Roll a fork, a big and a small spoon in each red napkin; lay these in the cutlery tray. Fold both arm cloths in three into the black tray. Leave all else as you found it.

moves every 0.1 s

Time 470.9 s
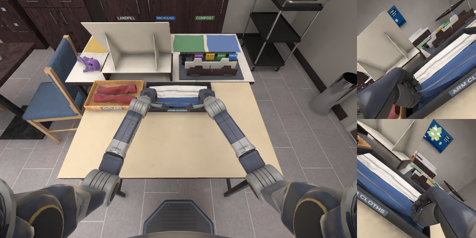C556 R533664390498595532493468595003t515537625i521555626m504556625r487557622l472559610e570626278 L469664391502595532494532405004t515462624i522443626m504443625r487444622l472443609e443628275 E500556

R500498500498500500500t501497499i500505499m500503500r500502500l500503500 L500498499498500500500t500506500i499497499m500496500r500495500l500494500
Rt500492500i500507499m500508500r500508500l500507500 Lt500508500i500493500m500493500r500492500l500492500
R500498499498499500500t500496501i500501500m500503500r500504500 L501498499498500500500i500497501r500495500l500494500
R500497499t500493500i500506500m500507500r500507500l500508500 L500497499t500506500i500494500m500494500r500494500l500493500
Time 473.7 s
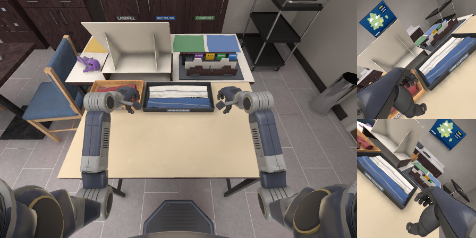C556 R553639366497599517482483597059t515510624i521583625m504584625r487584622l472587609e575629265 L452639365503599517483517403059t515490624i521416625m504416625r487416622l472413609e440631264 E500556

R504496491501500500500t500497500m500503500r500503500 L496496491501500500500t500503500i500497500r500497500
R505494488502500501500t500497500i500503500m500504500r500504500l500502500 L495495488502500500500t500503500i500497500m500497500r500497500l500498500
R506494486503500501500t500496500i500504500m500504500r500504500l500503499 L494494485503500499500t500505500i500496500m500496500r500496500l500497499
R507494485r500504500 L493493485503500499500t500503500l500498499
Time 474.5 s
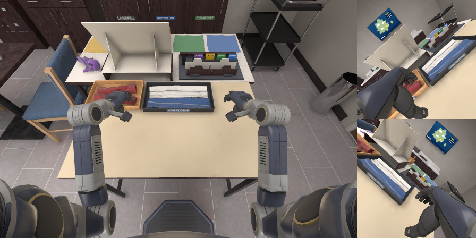C556 R558635355495597524482476595081t515499624i521595626m504594625r487595622l473593608e568633254 L446635354503597524484524404080t515500624i521406625m504406625r487405622l472405607e444633254 E500556

R507494484502500500500t500494500i500506500m500506500r500506500l500507497 L493493484502500499500t500507500i500494500m500494500r500494500l500495498
R507494484502500500500l499506497 L493493485503500499500t500503500i500497500m500497500r500497500l500497498
R506494485502500501500t500494500i499505500m500506500r500506500l499507497 L493494485t500506500i500494500m500493500r500493500l500494497
R506493485502500501500i499504500 L493494485502500500500i500497500m500496500r500496500l500497498
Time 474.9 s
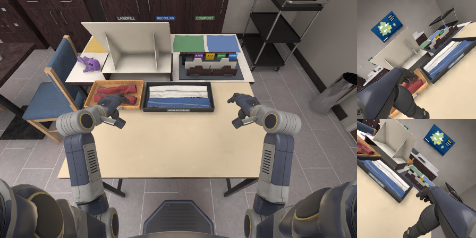C556 R562632349495596527483472595095t515492624i521602625m504601625r487602622l473599605e562634249 L444632348504596527484527405093t515507624i521398625m504399626r487399622l472399604e448634249 E500556

R507494486502500500500t500496499i500504499m500505500r500505499l499506497 L494494486503500500500t500506499i500495499m500494500r500494500l500496498
R506495487502500500500t500497499i500503499m500504500r500504499l499505497 L495495487502500499500l500497499
R504496490t500497499m500503500l500503498 L495496490i500497499m500496500r501496500
R502497493501500500500 L497497493501500500500l500499499
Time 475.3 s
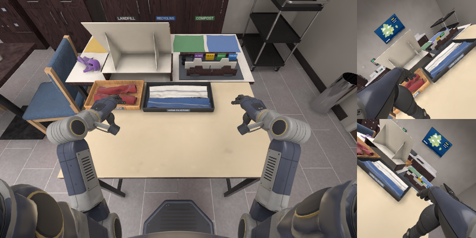C556 R564630345495595530483470594096t515488623i521605624m504606626r487606621l472602604e557634246 L441630344505595530484530406096t515511623i521395624m504394626r487393622l472398603e450634245 E500556

hold
R501499499 Li500499500
hold
hold
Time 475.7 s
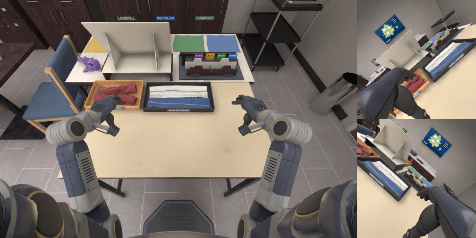C556 R564630345495595530483470594096t515488623i521605624m504606626r487606621l473601604e557634245 L441630344505595530484531406096t515512623i521395624m504394626r488393622l473399604e451634244 E500556

hold
hold
L500499499
hold
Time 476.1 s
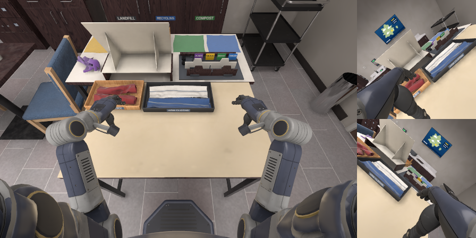C556 R564630345495595530483470594096t515488623i521605624m504606626r487606621l473601604e557634245 L441630344505595530484531406096t515512623i521395625m504394626r488393622l473399604e451634245 E500556

hold
hold
hold
hold
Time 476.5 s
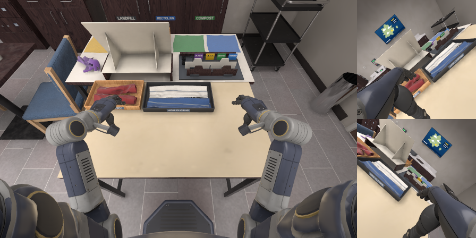C556 R564630345495595530483470594096t515488623i521605624m504606626r487606621l473601604e557634245 L441630344505595530484530406096t515512623i521395625m504394626r488393622l473399604e451634245 E500556

done
